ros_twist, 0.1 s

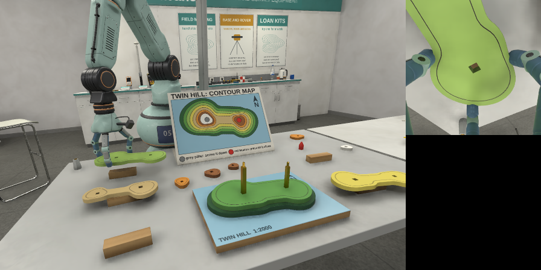R 328 -239 880, 1 -1 -100, 44 -90 2, 95, tips 0 -58 147, 48 27 147, -46 25 146. Base. Camera 1027 -108 1128, -93 25 -28, 28 96 -5

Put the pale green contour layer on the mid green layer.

twist: {linear: {x: 0.147, y: 0.226, z: 0.077}, angular: {x: -0.02, y: 0.01, z: 0.08}}
gripper: {position: 0.080}
thumb: {thumb_x: 0.000, thumb_y: 0.000, thumb_z: 0.000}
index: {index_x: 0.000, index_y: 0.000, index_z: 0.000}
middle: {middle_x: 0.000, middle_y: 0.000, middle_z: 0.000}
cmd_vel: {linear: {x: 0.000, y: 0.000}, angular: {z: 0.00}}
